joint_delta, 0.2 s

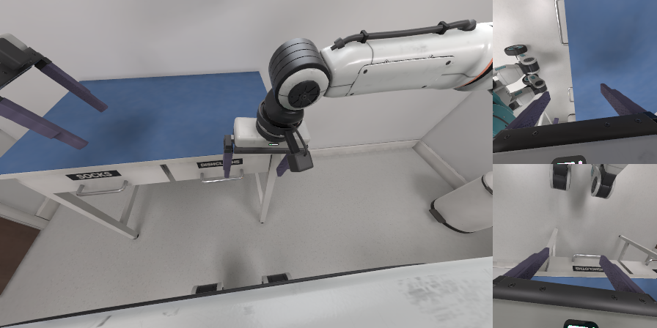R joints 103 33 -95 122 91 -78 90, 391 -59 801, 17 14 -97, 0 99 14, 127. L joints 119 58 -110 78 -54 88 114, 505 314 900, 3 -42 -91, 100 8 -1, 127. Torso joints 184. Base. Head -7 52. Camera 145 -9 1147, 62 -7 -78, -12 -99 0

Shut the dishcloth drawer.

done
